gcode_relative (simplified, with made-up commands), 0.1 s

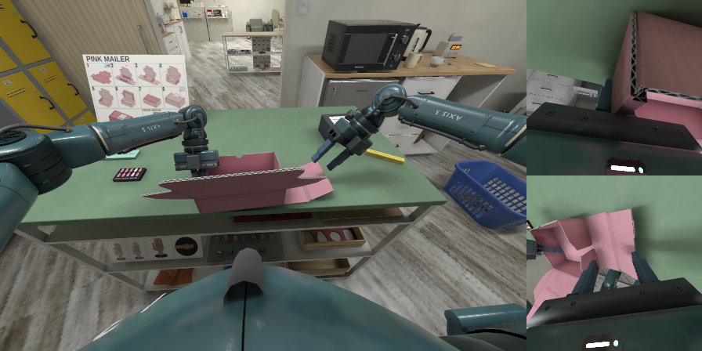R 488 -214 945, -3 56 -83, 6 -83 -56, 60. L 446 147 887, -55 -2 -83, 4 -100 0, 9. Base. Head -4 45. Camera 109 -6 1287, 70 -5 -71, -7 -100 0

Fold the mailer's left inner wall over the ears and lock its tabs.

T1 G91 G1 X0.3 Y-7.1 Z-7.8 A3.4 B0.4 C0.0 S59.5
T2 G91 G1 X0.0 Y0.0 Z0.0 A0.0 B0.0 C0.0 S0.2
